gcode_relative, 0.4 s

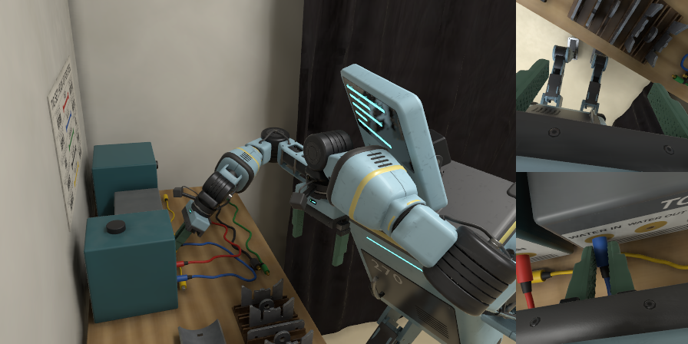R 472 -509 927, 57 -19 -80, -31 -95 1, 15. L 357 -69 1133, 0 0 -100, 0 -100 0, 110. Base. Camera 898 440 1615, -55 -73 -41, -81 58 4

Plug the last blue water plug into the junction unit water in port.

T1 G91 G1 X-8.3 Y2.5 Z-0.2 A0.0 B0.0 C0.0 S0.0
M100 (base) 0.5 -0.2 0.1
